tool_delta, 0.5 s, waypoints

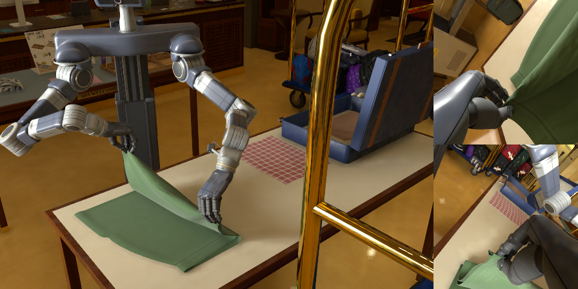R -321 672 1384, 24 95 18, 75 -30 59, 0, tips 13 35 123, 21 46 124, 5 48 126, -13 47 121, -28 49 109. L -18 749 1079, 17 98 -14, 79 -5 62, 0, tips 18 -48 123, 20 -66 124, 3 -60 126, -12 -58 122, -28 -61 109. Base. Camera 866, -1 43 90, 100 2 0

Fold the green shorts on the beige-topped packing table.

R499447530494500500500t507535482i496480489m500488493r500500500l500500500 L505479517498497500500t503467479i500516495m501514494r500500500l500500500 B500500500
